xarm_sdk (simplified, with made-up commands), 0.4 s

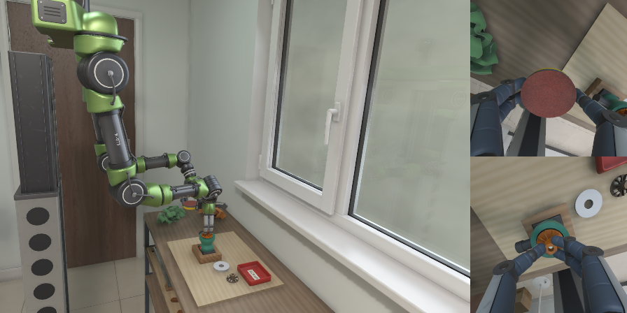R 502 -64 908, 0 0 -100, -29 -96 0, 8, tips 0 -12 145, 12 12 146, -12 14 146. L 499 158 942, 0 0 -100, 40 -92 0, 67, tips 0 43 145, 12 -41 147, -12 -41 146. Base. Camera 19 -1214 1526, 45 87 -22, 89 -45 6
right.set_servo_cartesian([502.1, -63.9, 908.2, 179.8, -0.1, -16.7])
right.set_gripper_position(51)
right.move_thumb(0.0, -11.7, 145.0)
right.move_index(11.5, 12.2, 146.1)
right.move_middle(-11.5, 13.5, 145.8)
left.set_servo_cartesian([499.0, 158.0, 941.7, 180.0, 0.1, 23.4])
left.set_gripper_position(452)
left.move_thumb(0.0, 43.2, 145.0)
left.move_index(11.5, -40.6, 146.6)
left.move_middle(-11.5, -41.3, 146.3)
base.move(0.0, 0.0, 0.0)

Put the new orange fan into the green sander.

right.set_servo_cartesian([502.3, -63.7, 893.1, 179.9, -0.2, -16.8])
right.set_gripper_position(0)
right.move_thumb(0.0, -2.7, 141.6)
right.move_index(11.5, 4.8, 143.0)
right.move_middle(-11.5, 6.9, 143.8)
left.set_servo_cartesian([499.0, 158.0, 941.8, 180.1, 0.0, 23.4])
left.set_gripper_position(351)
left.move_thumb(0.0, 24.6, 142.3)
left.move_index(11.5, -28.0, 144.6)
left.move_middle(-11.5, -27.6, 144.7)
base.move(0.0, 0.1, 0.0)
